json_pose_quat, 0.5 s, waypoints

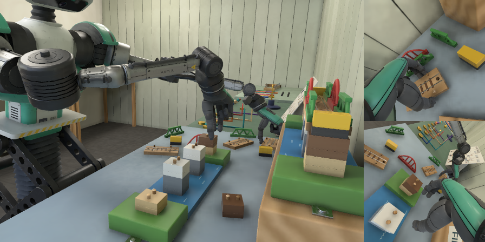R 567 108 130, 11 2 -99, -10 99 1, 65, tips 15 7 124, 24 86 125, 6 87 126, -10 40 65, -22 39 58. L 700 447 18, 0 0 -100, -100 6 0, 53, tips 15 -12 124, 23 -80 125, 6 -80 125, -10 -40 62, -21 -39 57. Base. Camera 770 -601 331, -38 89 -23, 92 40 2
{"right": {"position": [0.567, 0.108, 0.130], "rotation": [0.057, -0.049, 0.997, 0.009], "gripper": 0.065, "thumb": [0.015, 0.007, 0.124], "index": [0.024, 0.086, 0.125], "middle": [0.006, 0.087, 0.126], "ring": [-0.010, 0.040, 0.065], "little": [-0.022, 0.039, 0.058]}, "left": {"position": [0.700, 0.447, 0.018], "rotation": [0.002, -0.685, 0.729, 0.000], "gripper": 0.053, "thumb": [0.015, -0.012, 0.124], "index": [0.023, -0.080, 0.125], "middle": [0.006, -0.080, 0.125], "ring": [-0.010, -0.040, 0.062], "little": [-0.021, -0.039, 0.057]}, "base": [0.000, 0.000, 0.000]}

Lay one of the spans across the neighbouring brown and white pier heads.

{"right": {"position": [0.626, 0.000, 0.095], "rotation": [0.131, -0.111, 0.985, 0.016], "thumb": [0.015, 0.006, 0.124], "ring": [-0.010, 0.040, 0.066], "little": [-0.021, 0.039, 0.060]}, "left": {"position": [0.670, 0.385, 0.071], "rotation": [0.003, -0.689, 0.725, 0.000], "gripper": 0.038, "thumb": [0.016, -0.024, 0.123], "index": [0.023, -0.073, 0.124], "middle": [0.006, -0.072, 0.124], "ring": [-0.010, -0.041, 0.058], "little": [-0.021, -0.040, 0.054]}}
